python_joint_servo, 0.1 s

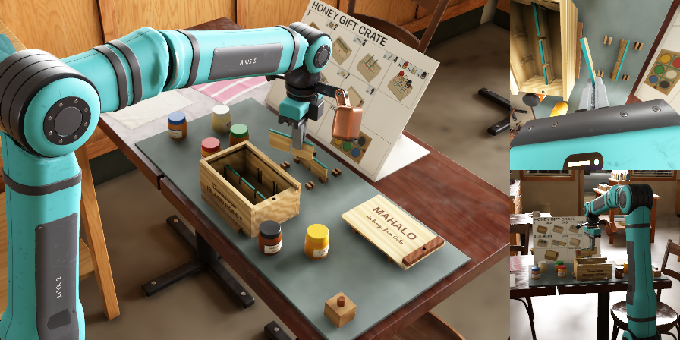R joints 11 6 101 0 73 76, 700 -125 132, -1 0 -100, 100 5 -1, 3. Camera -256 -649 934, 65 43 -63, 56 -83 1
arm.servo_j([0.192, 0.112, 1.756, -0.002, 1.275, 1.327])
arm.gripper.move(0.003)

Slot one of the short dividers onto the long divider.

arm.servo_j([0.189, 0.071, 1.770, -0.002, 1.302, 1.111])
arm.gripper.move(0.000)
